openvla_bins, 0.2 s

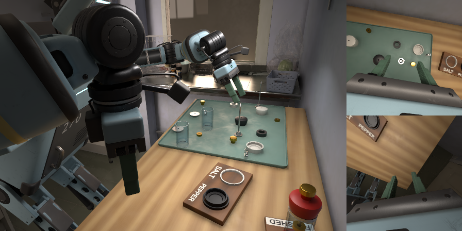R -68 95 362, 5 91 40, 29 37 -88, 39. L 237 -71 833, 48 87 12, -48 38 -79, 71. Base. Camera 1272, -5 -91 -41

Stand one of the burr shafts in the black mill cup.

128 128 128 128 128 128 90 129 139 133 128 128 128 72 128 128 128
